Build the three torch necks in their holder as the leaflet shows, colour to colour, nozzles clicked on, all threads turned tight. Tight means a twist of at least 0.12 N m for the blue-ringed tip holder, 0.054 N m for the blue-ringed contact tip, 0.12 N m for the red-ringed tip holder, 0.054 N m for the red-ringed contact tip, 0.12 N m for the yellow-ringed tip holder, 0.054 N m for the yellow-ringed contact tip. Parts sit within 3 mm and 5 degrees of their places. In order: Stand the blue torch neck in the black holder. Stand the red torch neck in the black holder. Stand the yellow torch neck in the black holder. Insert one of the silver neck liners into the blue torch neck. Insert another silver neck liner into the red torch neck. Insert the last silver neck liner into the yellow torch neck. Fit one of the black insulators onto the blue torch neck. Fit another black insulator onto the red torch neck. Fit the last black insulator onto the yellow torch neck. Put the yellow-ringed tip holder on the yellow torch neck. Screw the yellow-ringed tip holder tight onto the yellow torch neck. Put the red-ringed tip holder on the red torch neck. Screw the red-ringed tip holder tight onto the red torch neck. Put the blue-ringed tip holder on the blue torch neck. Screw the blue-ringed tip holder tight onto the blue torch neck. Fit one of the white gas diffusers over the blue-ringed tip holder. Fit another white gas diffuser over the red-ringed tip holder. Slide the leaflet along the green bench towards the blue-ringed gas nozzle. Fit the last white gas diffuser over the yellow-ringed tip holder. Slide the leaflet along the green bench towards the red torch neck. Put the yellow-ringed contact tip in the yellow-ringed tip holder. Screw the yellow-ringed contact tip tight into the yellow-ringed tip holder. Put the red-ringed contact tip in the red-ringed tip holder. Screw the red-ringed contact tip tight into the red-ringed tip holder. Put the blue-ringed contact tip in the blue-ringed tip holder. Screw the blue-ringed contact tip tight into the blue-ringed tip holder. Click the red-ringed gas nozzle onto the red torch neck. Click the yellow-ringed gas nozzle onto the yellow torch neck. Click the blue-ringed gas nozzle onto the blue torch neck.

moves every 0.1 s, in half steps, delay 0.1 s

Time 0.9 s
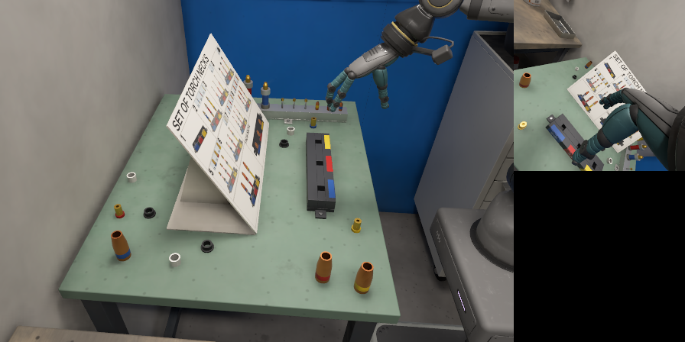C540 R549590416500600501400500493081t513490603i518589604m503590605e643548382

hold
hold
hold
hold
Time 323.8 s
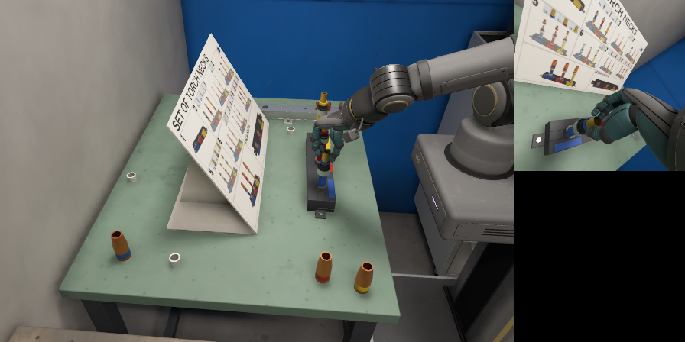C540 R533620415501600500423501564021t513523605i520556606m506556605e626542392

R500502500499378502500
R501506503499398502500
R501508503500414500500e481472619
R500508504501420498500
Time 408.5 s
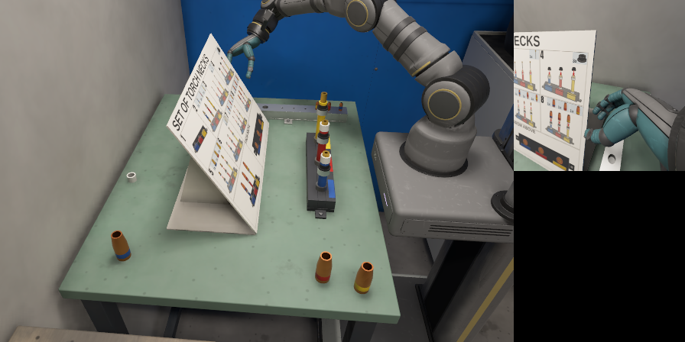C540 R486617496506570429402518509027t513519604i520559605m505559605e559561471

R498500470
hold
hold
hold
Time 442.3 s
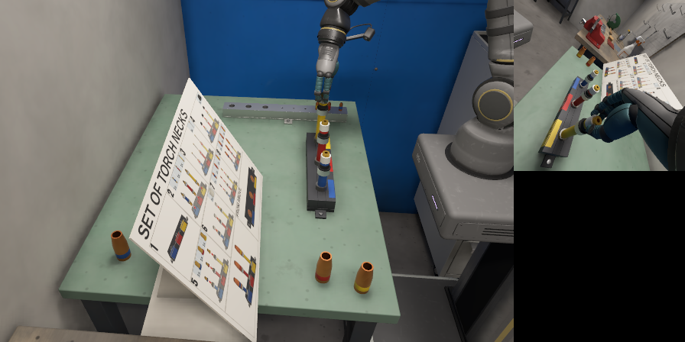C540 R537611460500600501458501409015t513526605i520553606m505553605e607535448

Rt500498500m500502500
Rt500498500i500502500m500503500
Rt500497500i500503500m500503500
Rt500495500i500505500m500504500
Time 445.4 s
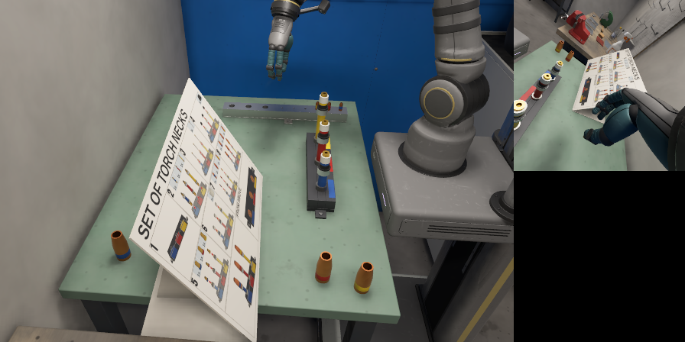C540 R512596462500600501458501409028t513519605i521559606m505559606e584533446

hold
hold
hold
hold
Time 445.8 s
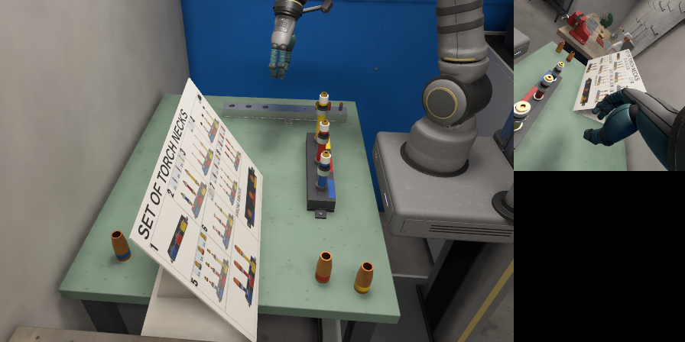C540 R512596462500600501458501409028t513519605i521559606m505559606e584533446

R488494493498510495500
R472492485494522485500
R453494474490542472500
R439504467483560464500
R430514462477574458500
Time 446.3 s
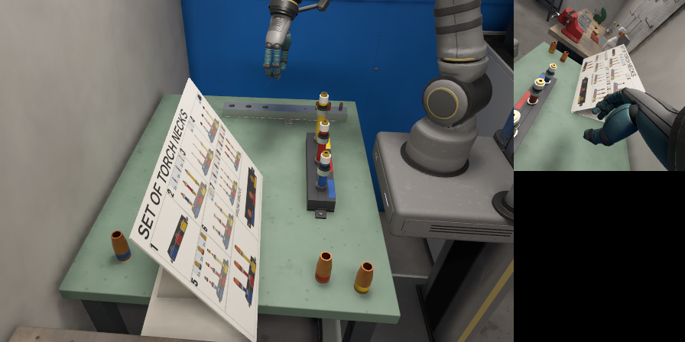C540 R506595459513599495441503419028t513519605i521559606m505559606e581535448

R426524460469582456500
R424530459464586458500
R426538460459588462500
R432542461456586467500
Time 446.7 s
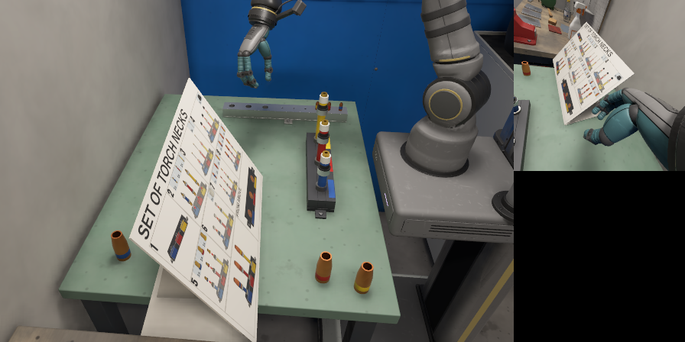C540 R494599451528590467412510453028t513519605i521559606m505559606e573538451

R439548465457580474500
R446550469460572481500
R454554475466562488500
R464556478474546493500
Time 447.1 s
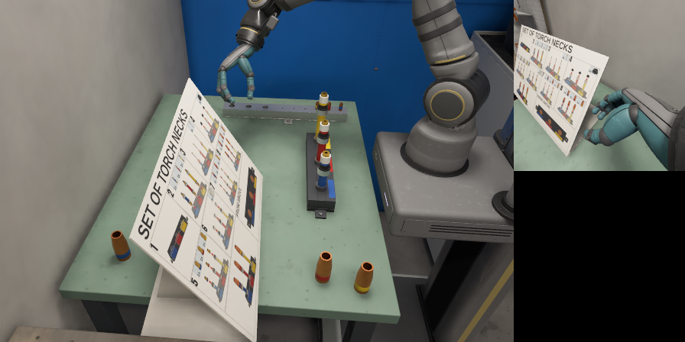C540 R484607444518576437402516491028t513519605i521559606m505559606e570541453

R475556484481532497500
R485550490489518499500
R491538495496510500500
R496524498
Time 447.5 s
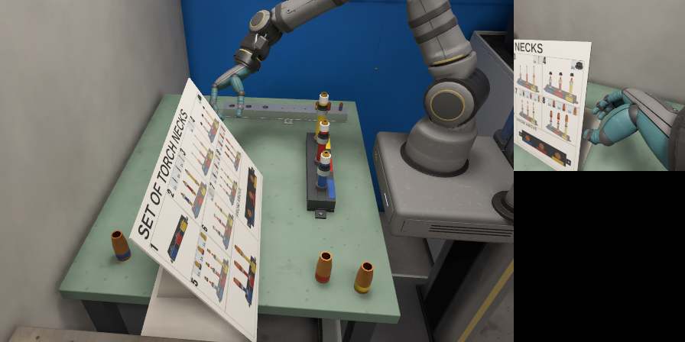C540 R481615442510570429402518503028t513519605i521559606m505559606e568543455

hold
hold
hold
hold
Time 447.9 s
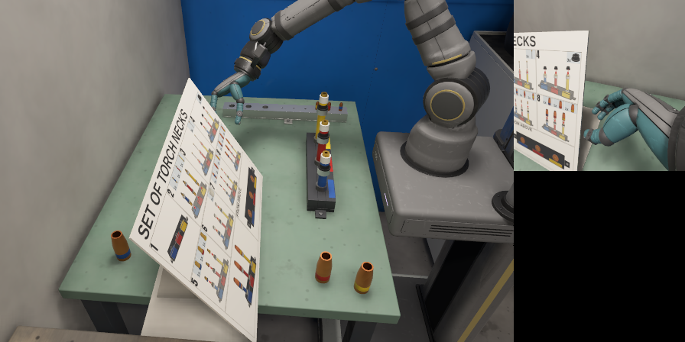C540 R481617442509570429402517504028t513519605i521559606m505559606e567543455

R499500486
R498500470
R499498456
R498498453
R499498461
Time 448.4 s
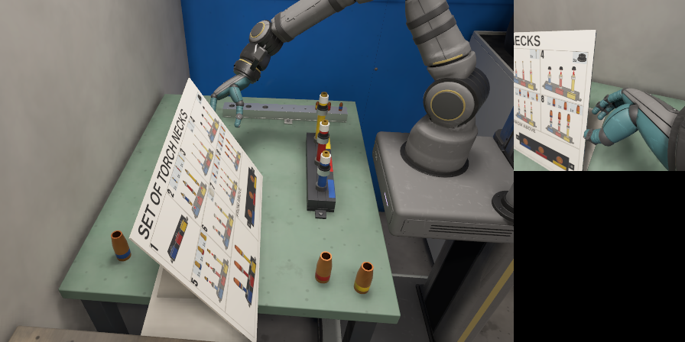C540 R480617437509570429402517504028t513519605i521559606m505559606e568542453

R497500471
R500500484
hold
hold
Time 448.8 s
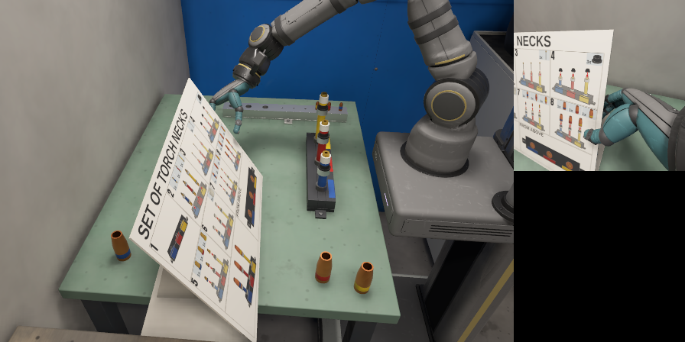C540 R480617432509570429402517504028t513519605i521559606m505559606e568541452

hold
Rt500504500i499495500m500497500
Rt500507500i499493500m500494500
Ri500493500
R500500500t500506500i500493500m500494500
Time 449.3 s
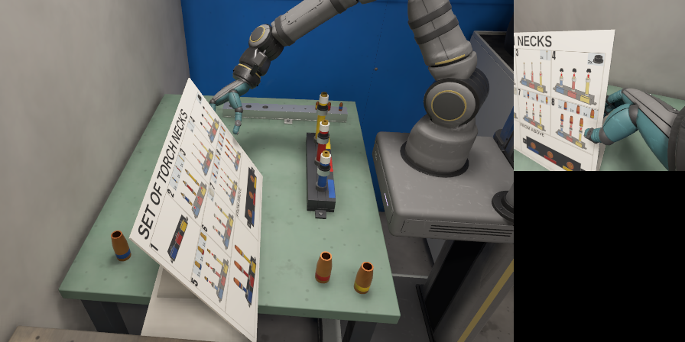C540 R480617432509570429402517504019t513523605i520554606m505555606e568541452

Rt500506500i500493500m500494500
Rt500506500i500493500m500494500
Rt500506499i500497499m500494499
Rt500506499m500494499
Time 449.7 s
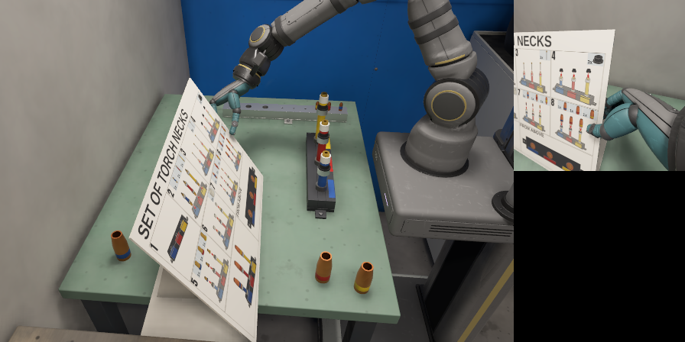C540 R480617432509570429402517504006t513530605i520547606m505549606e568541452

R501498503t500503500i500501499m500495500
R499498515t500502499i499497499m500500499
R501498532t500506497i499493498m500499498
R501500553t501511495i498491497m500496497
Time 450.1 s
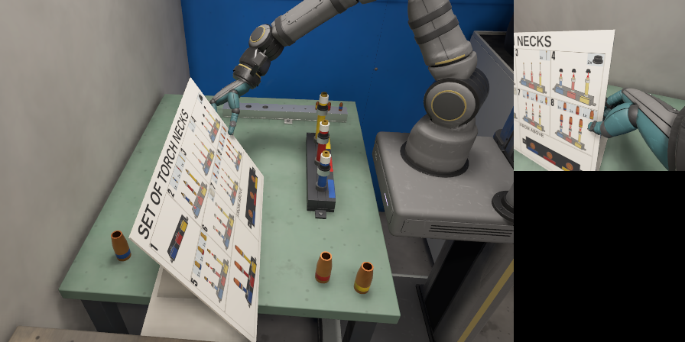C540 R480617433509570429402517504002t513532605i520547605m505545605e568542452

R503500570t501512495
R503500582i498492497
R503498586
R503498586
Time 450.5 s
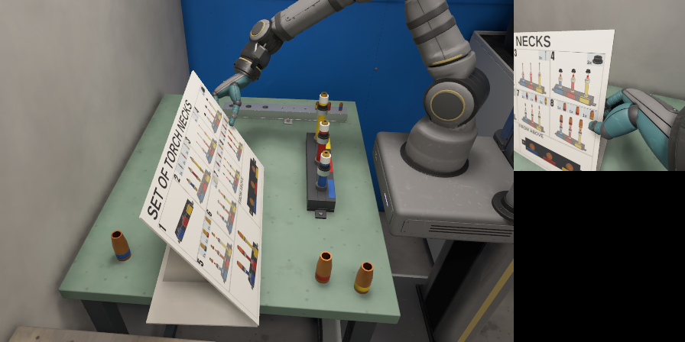C540 R481617446509570429402517504000t513533604i520546605m506544604e567544456

R503498586
R503500586
R503500586
R503498586
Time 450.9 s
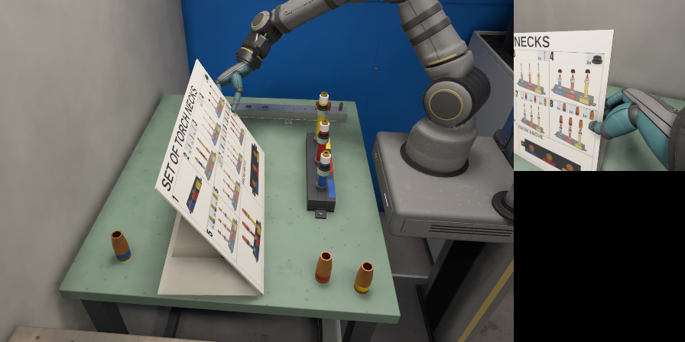C540 R481617458509570429402517504000t513533604i520546605m506544604e566547462

R504498584
R504498584
R504500584
R504500584
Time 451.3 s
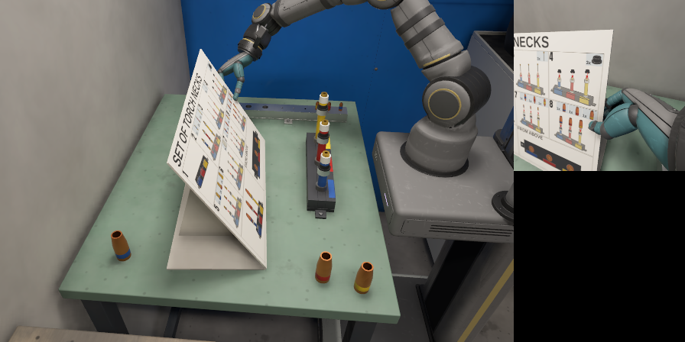C540 R482617472509570429402517504000t513533604i520546605m506544604e564553467

R502500583
R504498577
R502498567
R502498551
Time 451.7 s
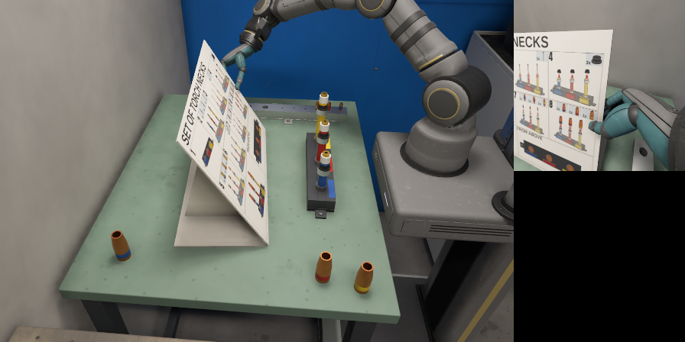C540 R483617486510570429402517504000t513533604i520546605m506544604e562560473

R502500538t501510497m499496498
R502500522
hold
hold
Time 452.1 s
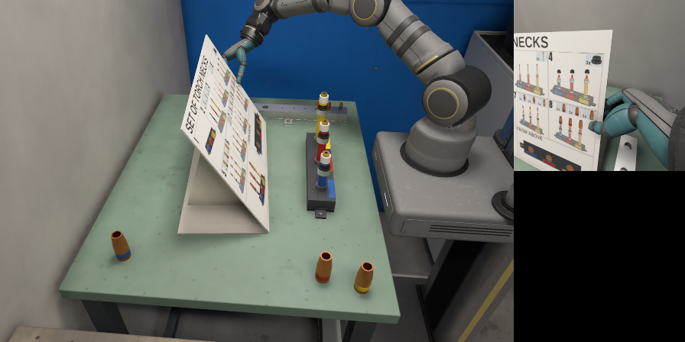C540 R483617492509570429402517504000t513533604i520546605m505543604e561564475

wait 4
R498498499
hold
hold
hold
Rt500508497i499495498m500497498
Rt500503499i500498499m500499499
Rt500499500i500501500m500501500
Rt500499500i500501500m500501500
Rt500498500i500502500m500502500
Rt500498500i500502500m500503500
Rt500494500i500506500m500507500
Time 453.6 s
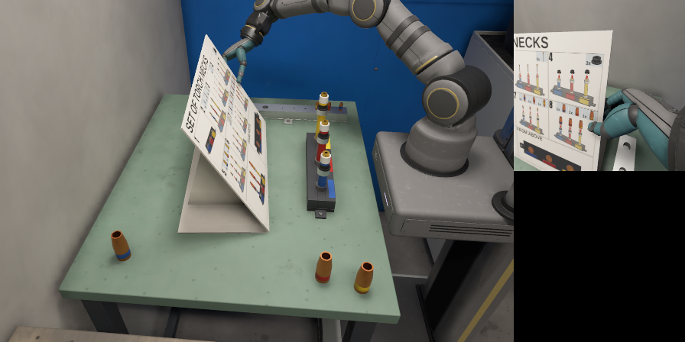C540 R483617492509570429402517504004t513531604i520548605m505546604e561564475

Rt500489500i500511500m500512501
Rm500511501
hold
Rt500497500
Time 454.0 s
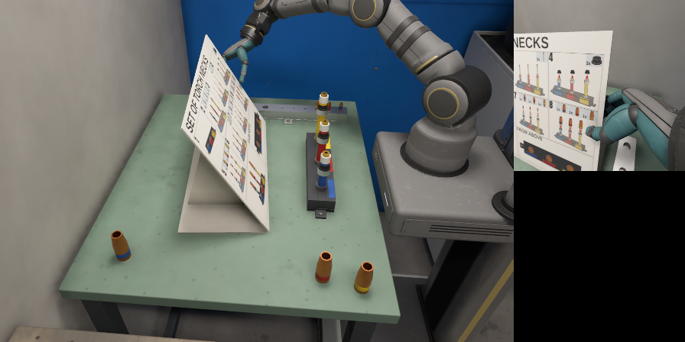C540 R483617492509570429402517504025t513521604i520559605m505558605e561564475

Rm500502500
R501500503
R501500514
R503500529
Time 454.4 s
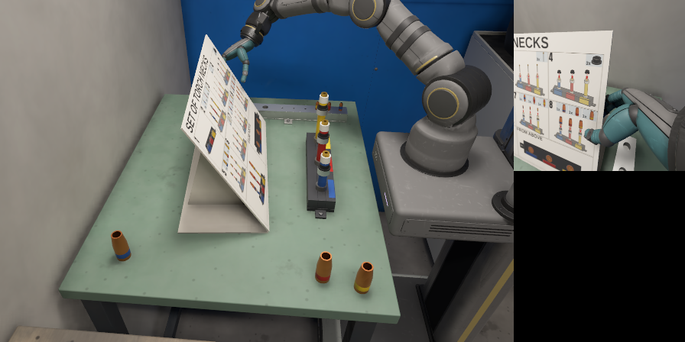C540 R483617493509570429402517504028t513519604i520559605m505560605e561564475

R505500541
R505500546
R504500539
R502500530
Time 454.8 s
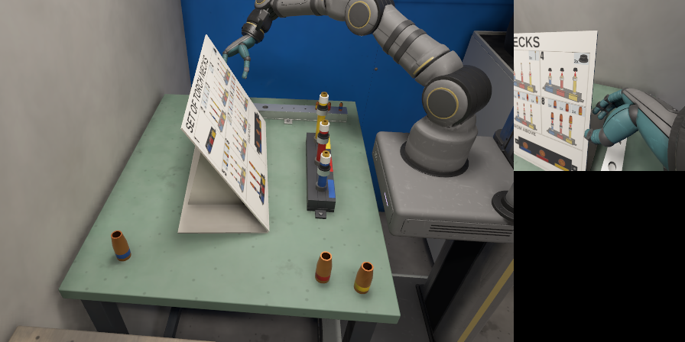C540 R484617500509570429402517504028t513519604i520559605m505560605e560571478

R501500519
hold
hold
hold
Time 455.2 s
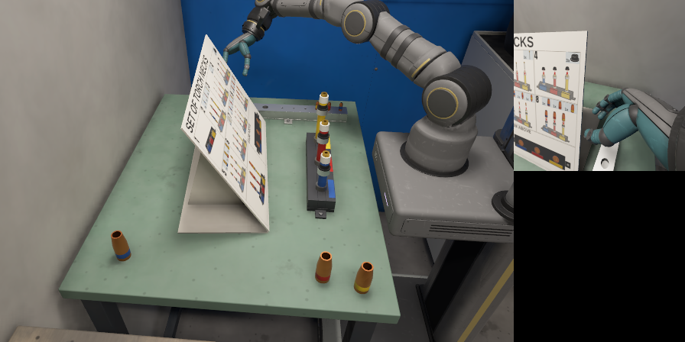C540 R484617502509570429402517504028t513519604i520559605m505560605e559574479

hold
R518492501504494500500t500505500i500495500m500496500
R539488499512486502500
R572486498526474507500t500504500m500496500
R598494496537464511500t500503500m500499500
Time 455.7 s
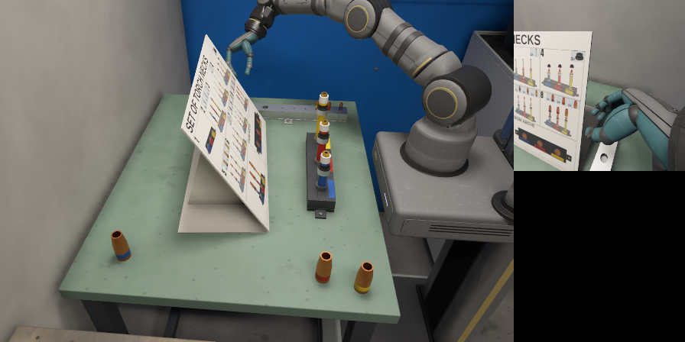C540 R491616502513576436401515497019t513524604i520555605m505556605e562568479

R619502494546454516500t500501500m500499500
R634510493551448519500t500503499i499498499m500498499
R640518494554446522500t500499500i499500500m500499500
R643526493554446527500
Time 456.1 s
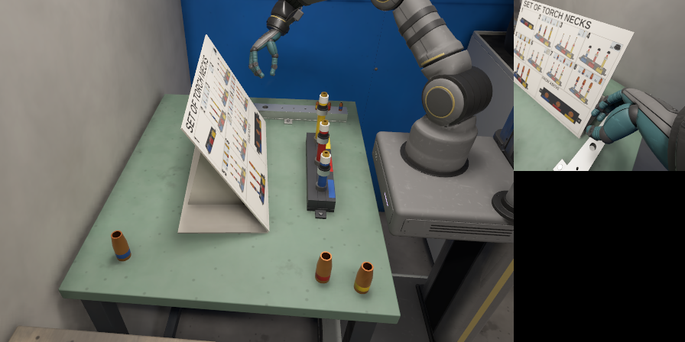C540 R510617502518590461403509476016t513526604i520554605m505555604e574550472

R635532494548450529500
R625536495542454527500i501500500
R609540496534460525500
R592542498529468522500
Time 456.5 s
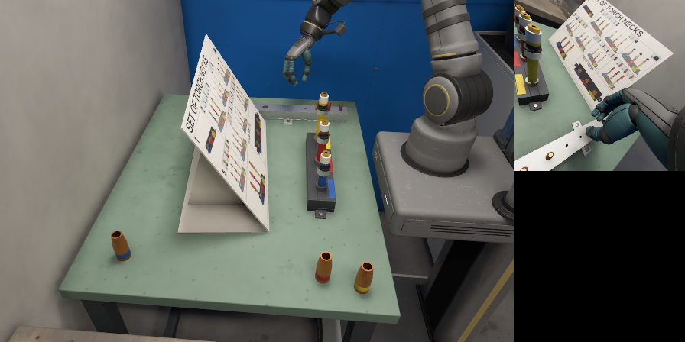C540 R533624502507599492413502451018t513524604i520554605m505555605e586540464

R572544498520476518500
R553544499514484512500
R530540498
R516534500
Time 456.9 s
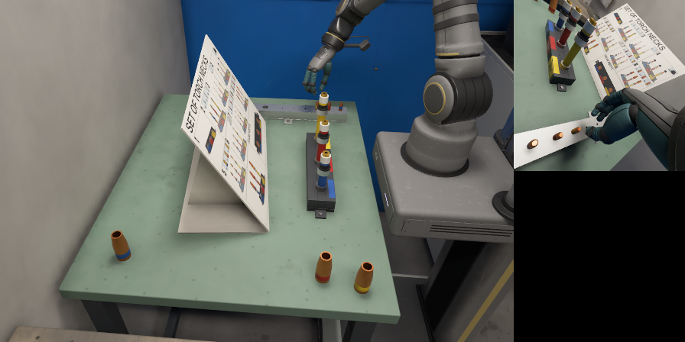C540 R541631502500600500418500443018t513524604i520554605m505555605e590538463

R504522500
hold
hold
hold
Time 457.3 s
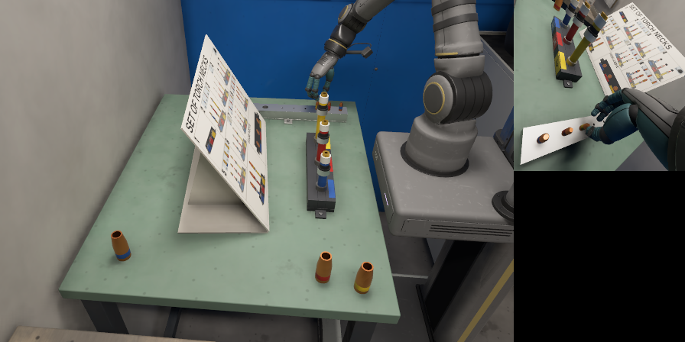C540 R542634502500600500418500443018t513524604i520554605m505555605e590539464

hold
R499518502
R498534504
R498542504
R496536503
R497524501
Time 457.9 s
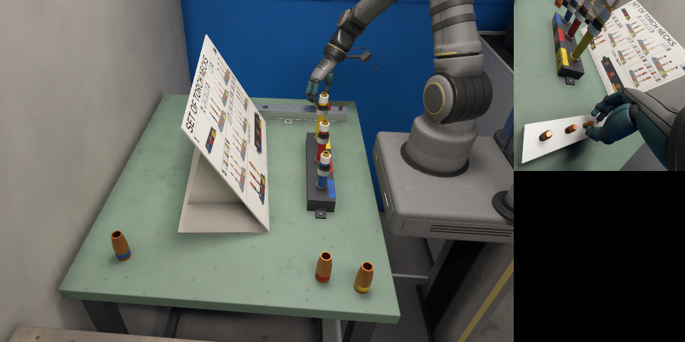C540 R541639502500600500418500443018t513524604i520554605m505555605e589541468

hold
hold
hold
hold
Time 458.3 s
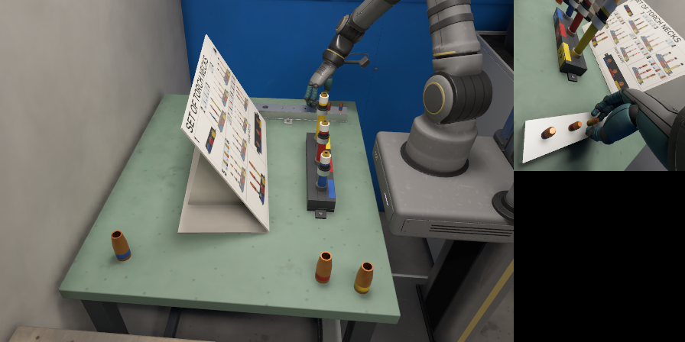C540 R541641502500600500418500443018t513524604i520554605m505555605e589542468

Rt500504500i500495500m500496500
hold
Rt500504500i500495500m500496500
Rt500504500i500495500m500495500
Rt500504500i500495500
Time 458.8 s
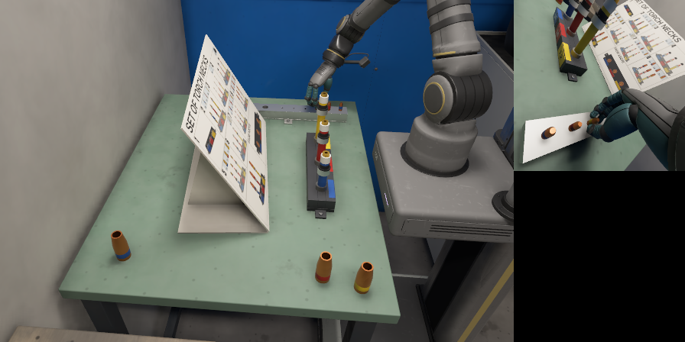C540 R541641502500600500418500443007t513529604i521548606m505549605e589542468

Rt500504500i500494500m500495500
Rt500504500m500495500
Rt500501500i499498499m500499500
Rt500504499i498497499m500499499
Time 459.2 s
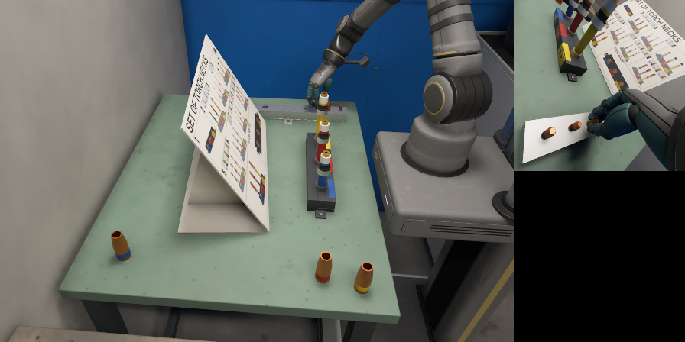C540 R541641502500600500418500443003t513530605i521545606m506546606e589542468

Rt500505498
R500488500t501506498i499496499m500497499
R498468499
R493436492500502500500
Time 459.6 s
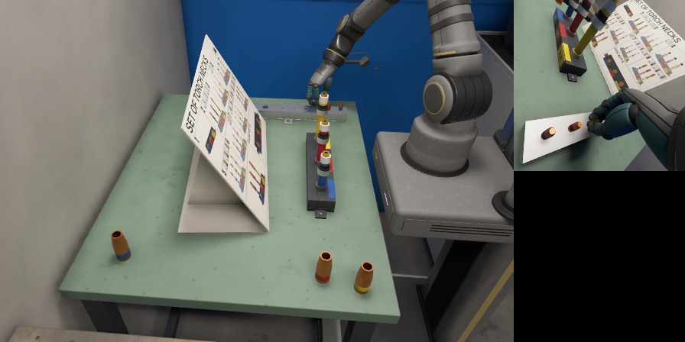C540 R541639502500600500418500443003t513531604i520545606m506547606e589541467

R482408479500508500500
R468388458500514500500
R455380432500516500500
R446384411500502500500
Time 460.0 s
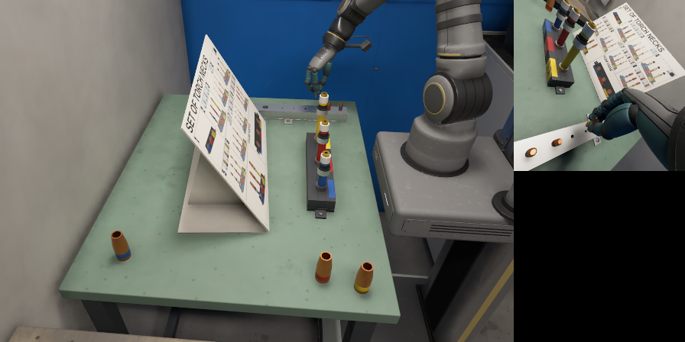C540 R536620495500600501414500449002t513530604i520545606m506546606e591535455

R441394395500478500500
R441410395498448499500
R445426404498424499500
R449440418498408499500
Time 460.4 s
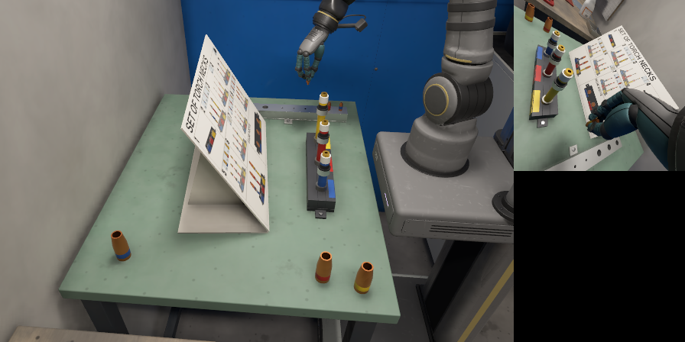C540 R528606480500600501427501431002t513530604i520545606m506546606e591531444

R453452431498400499500
R456462442498398499500
R459468450498400499500
R461472458498406499500
